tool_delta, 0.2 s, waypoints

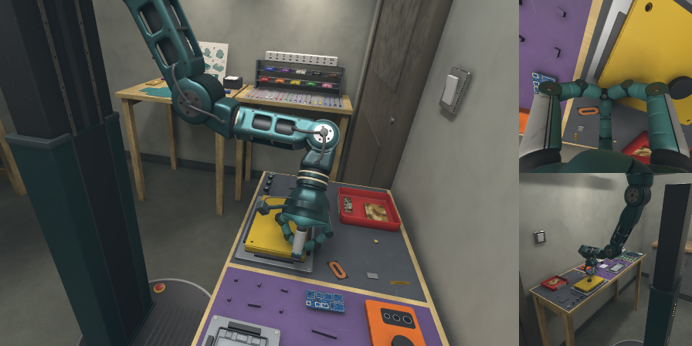R 114 434 460, 0 100 0, 32 0 95, 11, tips 0 -15 135, 11 6 135, -11 7 136. Base. Camera 1305, 3 48 88, 100 -6 0

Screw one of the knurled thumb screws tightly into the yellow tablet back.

R500499500501500558489t500505497i492496494m510495493 B500500500
